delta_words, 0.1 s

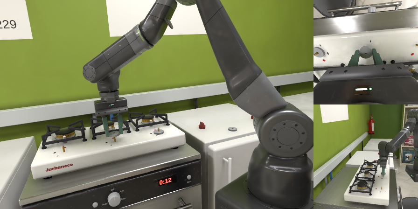R -174 256 708, 0 100 1, -93 0 -36, 39. Base. Camera 1215, -1 23 97, 100 7 0

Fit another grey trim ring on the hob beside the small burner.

R down 8 tipaway 0 close 10 B500500500
